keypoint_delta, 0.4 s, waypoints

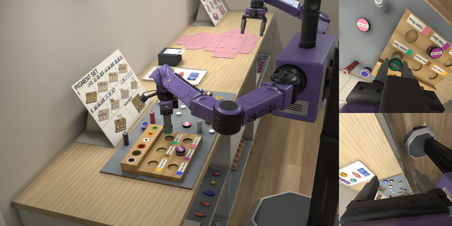R 389 648 1947, -21 92 -33, 84 0 -54, 94. L -56 793 1311, 0 100 0, 1 0 -100, 37. Base. Camera 885, -3 49 87, 100 6 0

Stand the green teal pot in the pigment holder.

R500501500 L502511493504501536497501462 B501500500
